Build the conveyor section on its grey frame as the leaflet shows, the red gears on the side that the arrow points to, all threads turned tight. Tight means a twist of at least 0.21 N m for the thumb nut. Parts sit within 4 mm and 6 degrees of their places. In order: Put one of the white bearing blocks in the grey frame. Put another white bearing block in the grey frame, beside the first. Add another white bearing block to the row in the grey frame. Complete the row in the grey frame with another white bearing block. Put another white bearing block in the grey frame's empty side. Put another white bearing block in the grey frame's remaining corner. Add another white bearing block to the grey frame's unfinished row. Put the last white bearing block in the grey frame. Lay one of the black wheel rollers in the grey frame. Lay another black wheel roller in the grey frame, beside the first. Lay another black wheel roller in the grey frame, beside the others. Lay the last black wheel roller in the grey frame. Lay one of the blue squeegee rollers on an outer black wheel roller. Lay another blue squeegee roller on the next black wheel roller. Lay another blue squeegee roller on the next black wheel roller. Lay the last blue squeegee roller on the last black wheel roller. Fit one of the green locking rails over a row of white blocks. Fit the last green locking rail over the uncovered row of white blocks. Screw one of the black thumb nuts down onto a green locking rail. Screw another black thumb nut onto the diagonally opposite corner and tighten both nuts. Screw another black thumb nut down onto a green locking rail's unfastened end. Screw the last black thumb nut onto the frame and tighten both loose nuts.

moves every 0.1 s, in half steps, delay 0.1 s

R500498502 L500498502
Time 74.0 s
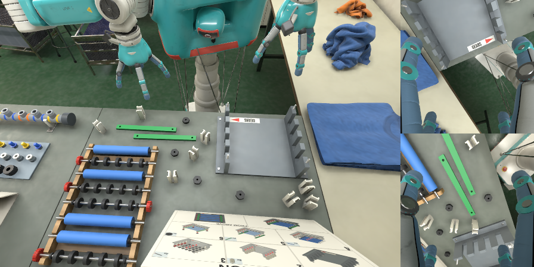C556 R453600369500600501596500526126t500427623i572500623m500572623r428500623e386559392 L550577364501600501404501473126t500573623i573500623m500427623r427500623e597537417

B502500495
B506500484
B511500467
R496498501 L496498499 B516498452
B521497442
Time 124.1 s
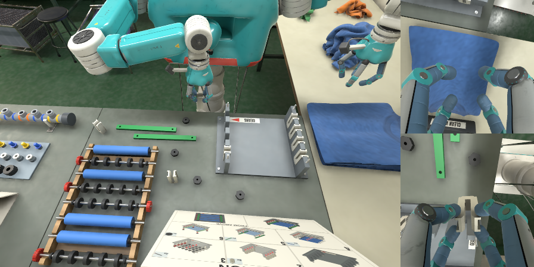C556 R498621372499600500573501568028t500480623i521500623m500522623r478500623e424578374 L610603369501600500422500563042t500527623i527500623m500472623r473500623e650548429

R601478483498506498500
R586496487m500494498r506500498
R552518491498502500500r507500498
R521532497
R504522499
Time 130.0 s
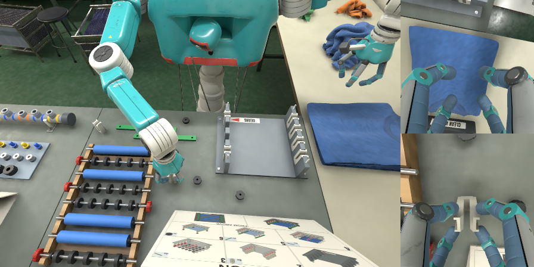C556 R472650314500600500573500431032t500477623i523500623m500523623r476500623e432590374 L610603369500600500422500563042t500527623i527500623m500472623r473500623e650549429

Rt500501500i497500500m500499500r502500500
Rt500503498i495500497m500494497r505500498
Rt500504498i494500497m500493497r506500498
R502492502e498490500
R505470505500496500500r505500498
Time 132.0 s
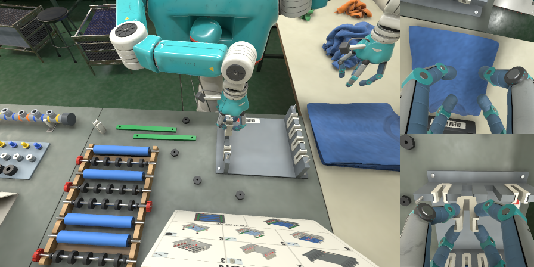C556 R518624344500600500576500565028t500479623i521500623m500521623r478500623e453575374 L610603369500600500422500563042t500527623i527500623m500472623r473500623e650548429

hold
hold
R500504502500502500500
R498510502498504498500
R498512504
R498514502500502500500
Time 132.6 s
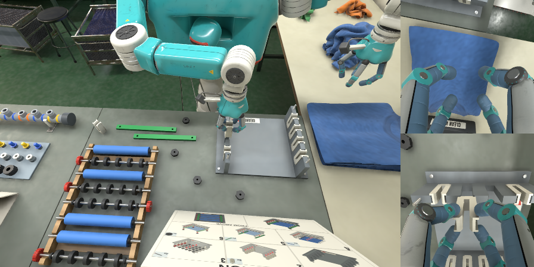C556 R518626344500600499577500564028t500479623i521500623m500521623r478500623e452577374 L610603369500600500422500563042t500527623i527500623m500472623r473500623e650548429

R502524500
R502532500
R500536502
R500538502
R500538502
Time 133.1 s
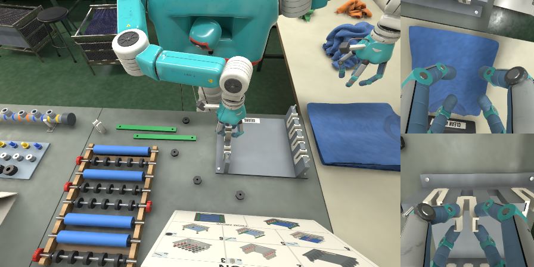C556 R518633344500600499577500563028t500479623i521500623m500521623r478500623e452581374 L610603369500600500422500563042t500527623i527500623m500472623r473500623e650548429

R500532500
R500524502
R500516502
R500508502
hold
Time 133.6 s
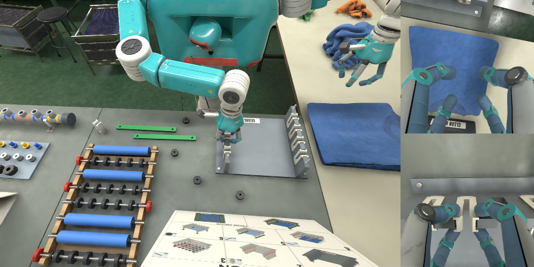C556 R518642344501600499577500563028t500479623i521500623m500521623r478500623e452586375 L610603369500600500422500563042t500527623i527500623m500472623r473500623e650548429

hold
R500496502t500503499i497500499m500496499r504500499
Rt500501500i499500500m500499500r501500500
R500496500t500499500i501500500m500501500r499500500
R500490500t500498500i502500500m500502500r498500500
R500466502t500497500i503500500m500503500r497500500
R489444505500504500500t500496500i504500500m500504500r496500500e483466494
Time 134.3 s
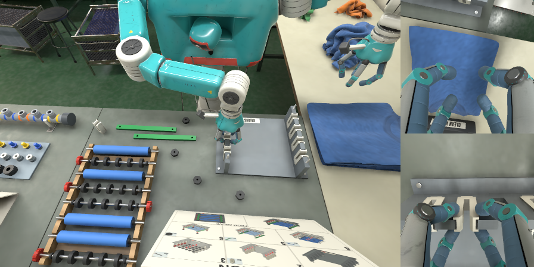C556 R518642344500600499577500563031t500478624i522500623m500523624r476500623e452586375 L610603369500600500422500563042t500527623i527500623m500472623r473500623e650548429

R452448510498516500500t500496500m500504500
R411464517500532500500i503500500r499500500
R386482524500550498500
R380498525502560500500
R380504525502564500500
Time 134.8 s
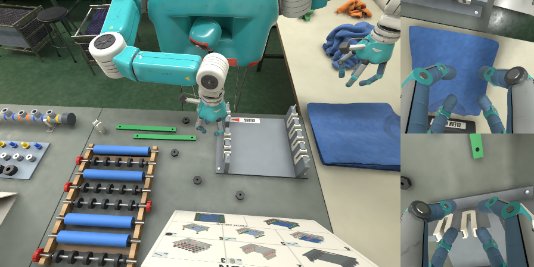C556 R501631347501600499590500543040t500473624i526500623m500527624r473500623e433582373 L610603369500600500422500563042t500527623i527500623m500472623r473500623e650548429

R380504527502566500500
R378504527500566500500r499500500e386504542
R378504525500566500500e391500550
R380504525502564500500e396500559
R378504527502564498500
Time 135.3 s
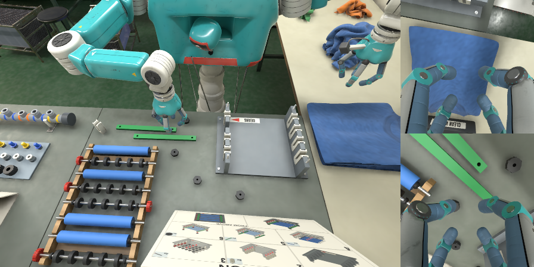C556 R467633354500600499598499483041t500473624i527500623m500527624r473500623e401584383 L610603369500600500422500563042t500527623i527500623m500472623r473500623e650548429

R378504525500564500500
R378504525500566500500
R380504525502566500500
R378504527502566500500
R380504527500564500500
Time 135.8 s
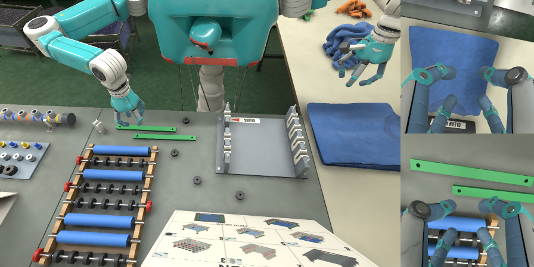C556 R434635360500600500570500428041t500473624i527500623m500527624r472500623e376582405 L610603369500600500422500563042t500527623i527500623m500472623r473500623e650548429

R384502525500560500500
R392502522500552500500
R407502518500542500500
R428502515500524500500
R448500511500510500500
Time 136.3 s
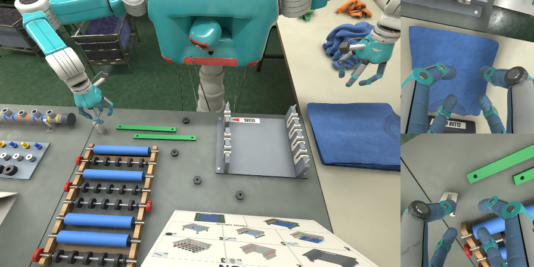C556 R403636367500600500524500403041t500473624i527500623m500527624r472500623e364575427 L610603369500600500422500563042t500527623i527500623m500472623r473500623e650548429

R473498507
hold
hold
hold
hold
R500518498502500502500e501504492
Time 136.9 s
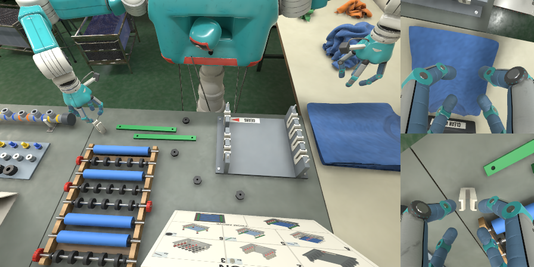C556 R396637368500600500519500402041t500473624i527500623m500527624r472500623e363573432 L610603369500600500422500563042t500527623i527500623m500472623r473500623e650548429

R499536496
R499544496
R500544500
R500536502
R500522500
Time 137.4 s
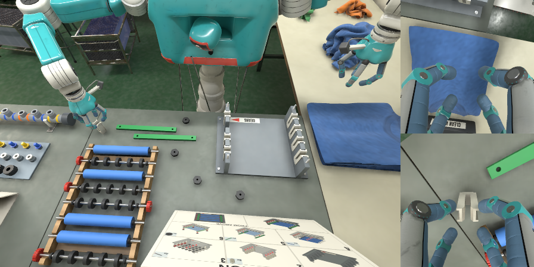C556 R396646367499600501520501402041t500473624i527500623m500527624r472500623e363577429 L610603369500600500422500563042t500527623i527500623m500472623r473500623e650548429

R500510500
hold
R500498502
hold
Rt500505500i496500500m500495500r504500500
Rt500506500i495500500m500494500r505500500
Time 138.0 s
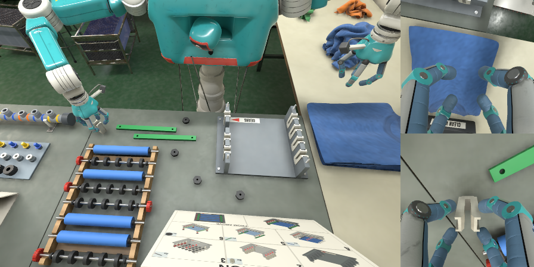C556 R396649367499600501519501402041t500473624i527500623m500527624r472500623e363579429 L610603369500600500422500563042t500527623i527500623m500472623r473500623e650548429

Rt500506500i495500500m500494500r505500500
Rt500506500i495500500m500494500r505500500
Rt500506500i495500500r505500500
Rt500503499i497500499m500496498r503500499
Rt500504497i493500497m500492496r507500497
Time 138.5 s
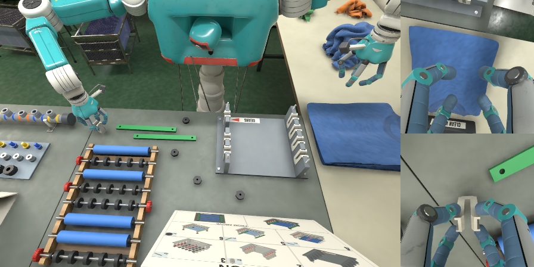C556 R396649367499600500519501402028t500480624i522500624m500522624r477500624e363579429 L610603369500600500422500563042t500527623i527500623m500472623r473500623e650548429

hold
R502494500
R512470500500502500500m500494498r506500498
R529444498500504500500
R563442496500512500500
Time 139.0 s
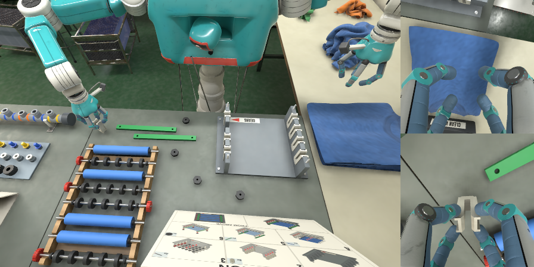C556 R398645367499600501518501402027t500480623i522500623m500521623r478500623e363578429 L610603369500600500422500563042t500527623i527500623m500472623r473500623e650548429

R596454492500522500500
R616464489500530500500
R623468488498532500500
R624470490500534500500e552514410
R626472490500534498500
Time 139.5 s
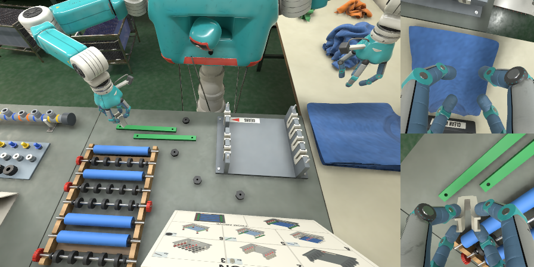C556 R426635364499600500495500400027t500480623i522500623m500521623r478500623e370580414 L610603369500600500422500563042t500527623i527500623m500472623r473500623e650548429

R625472488500534498500
R624472490500534498500
R624472490498534500500
R624472490498534500500
R624470490500534498500
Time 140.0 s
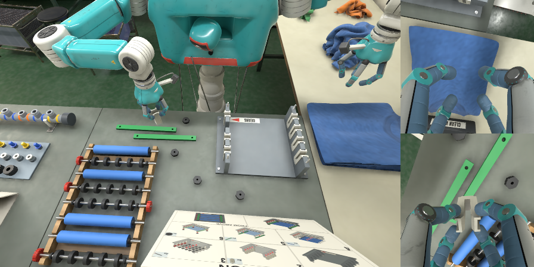C556 R461627361500600500464500407027t500480623i522500623m500521623r478500623e391583389 L610603369500600500422500563042t500527623i527500623m500472623r473500623e650549429

R624470490500534498500
R624472490498534500500
R624472490498534500500e614454462
R624472490500534498500e616448473
R620474489500532498500
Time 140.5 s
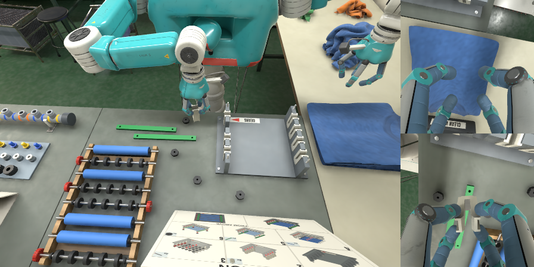C556 R495620358500600500436500423027t500480623i522500623m500521623r478500623e422577374 L610603369501600500422500563042t500527623i527500623m500472623r473500623e650549429

R610486492498524498500
R592500494498516498500
R557522495498510500500
R525534497t500503499i494501497m500493497r506501497
R506524501
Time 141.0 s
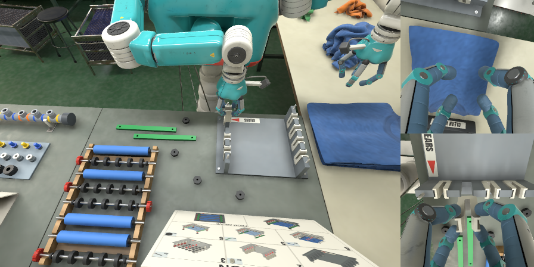C556 R519622356500600500423500436027t500480623i521500623m500521623r478500623e448574373 L611603369500600500422500563042t500527623i527500623m500472623r473500623e650549429

hold
hold
hold
R500504502502506500500
R499512504502510500500
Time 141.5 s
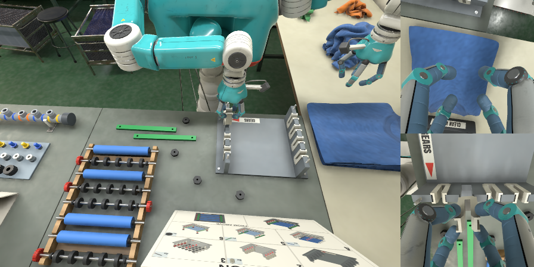C556 R519624356500600500423500436027t500480623i522500623m500521623r478500623e449576373 L610603369500600500422500563042t500527623i527500623m500472623r473500623e650549429

R499516504
R500518502500502500500
R500524502
R502530502
R502536502
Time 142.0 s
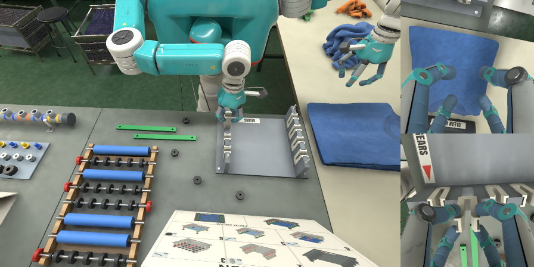C556 R519630356500600501420501440027t500480623i522500623m500521623r478500623e449579373 L610603369500600500422500563042t500527623i527500623m500472623r473500623e650549429

R500540500
R500538500
R500532502
R500524502
R500516500
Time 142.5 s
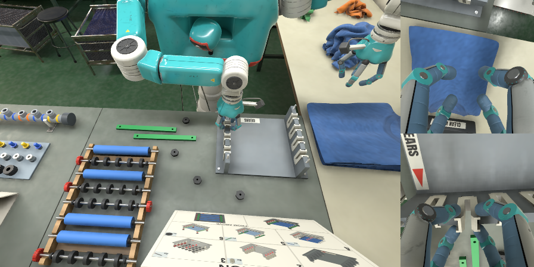C556 R519640356500600501420501440027t500480623i522500623m500521623r478500622e449585374 L610603369500600500422500563042t500527623i527500623m500472623r473500623e650549429

R500508502
hold
hold
R500496500t500502500i495500499m500495499r504500499
Rt500501500i498500500m500498500r502500500
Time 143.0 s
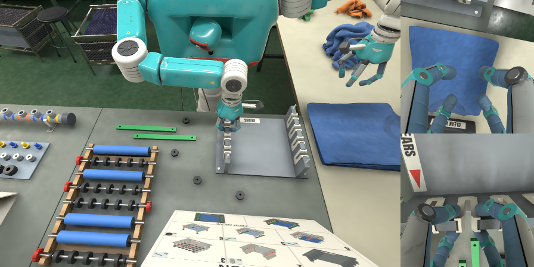C556 R519642356500600501420501440027t500480623i522500623m500521623r478500622e449586374 L610603369500600500422500563042t500527623i527500623m500472623r473500623e650549429

Rt500499500i501500500m500501500r499500500
R500492502t500498500i502500500m500502500r498500500e502490498
R500472502t500497499i503500499m500503499r497500499
R500446502t500496500i504500500m500503500r496500500
R500424502t500496500i503500500m500504500r498500500
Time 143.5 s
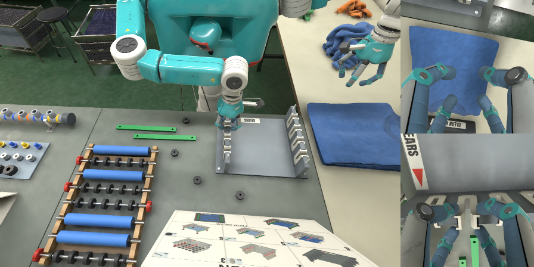C556 R519638356500600501420501440032t500477623i524500623m500523623r475500622e449584374 L610603369500600500422500563042t500527623i527500623m500472623r473500623e650548429

R500414502i501500500m500503500
R502418500
R502432500498500500500t500499500
R500460502i501500500
hold
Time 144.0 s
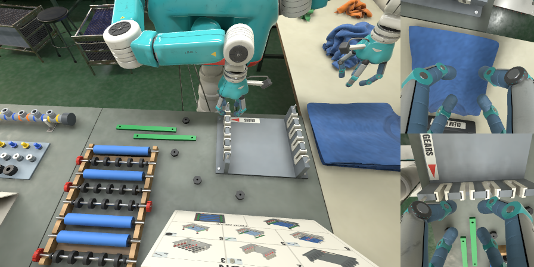C556 R519619356501600500420500440039t500474623i526500623m500527623r474500623e449574373 L610603369500600500422500563042t500527623i527500623m500472623r473500623e650548429

hold
hold
hold
B501500500
B510500500
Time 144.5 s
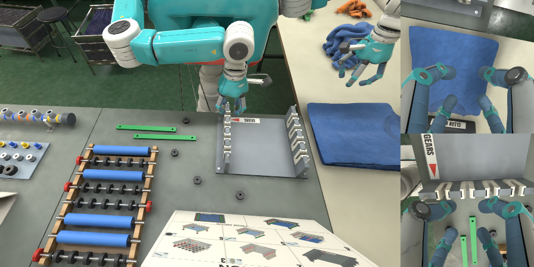C556 R519618356500600500420500440040t500473623i527500623m500527623r474500623e449573373 L610603369500600500422500563042t500527623i527500623m500472623r473500623e650548429

R500498500 B524500500
B536500500
B541500499
B537500499
B526500499
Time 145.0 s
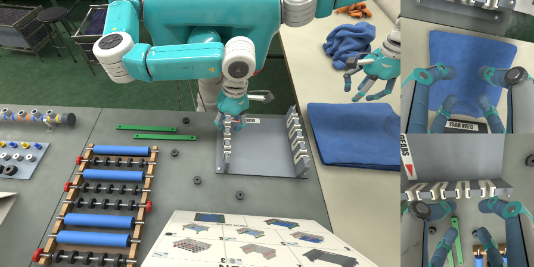C556 R517619339500600500420501440040t500473623i527500623m500527623r474500623e448573359 L608604352500600500423500563042t500527623i527500623m500472623r473500623e649548414

hold
hold
hold
hold
hold
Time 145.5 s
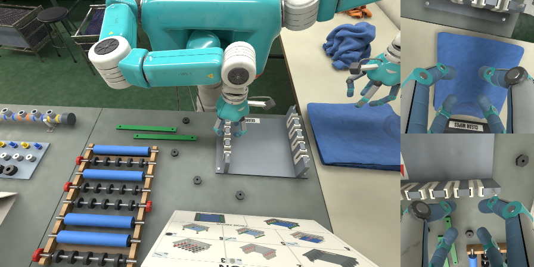C556 R516618335500600500420500440040t500473623i527500623m500527623r474500623e447573352 L608603348500600500423500563042t500527623i527500623m500472623r473500623e648548408

hold
hold
hold
hold
B500500502
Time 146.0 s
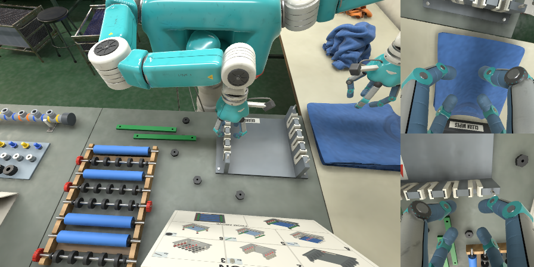C556 R516618335500600500420500440040t500473623i527500623m500527623r474500623e447573352 L608603348500600500423500563042t500527623i527500623m500472623r473500623e648548408

B500500509
B499500522
B498500537
R503496504 L503496506 B498501549
B497503558
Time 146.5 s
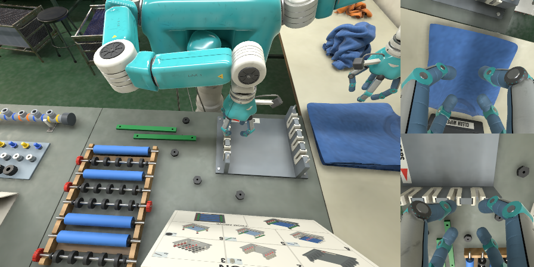C556 R523618337500600500425500434040t500473623i527500623m500527623r474500623e451573350 L613603356500600500418500557042t500527623i527500623m500472623r473500623e648548416

B497504566
R500498502 L500498502 B497506573
B497508575
L500498502 B497510576
R502498500 B497512574
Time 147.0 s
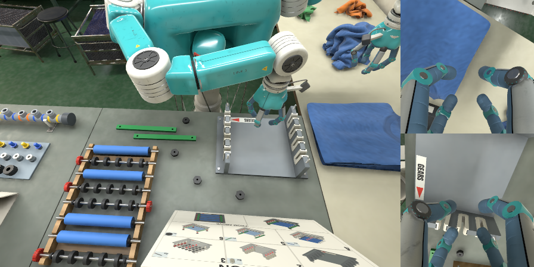C556 R544618345500600500444500417040t500473623i527500623m500527623r474500623e470573340 L627603387500600500406500535042t500527623i527500623m500472623r473500623e646548452

B497515570
B498517564
L500498500 B500519556
B501520546
R500498500 B502522528
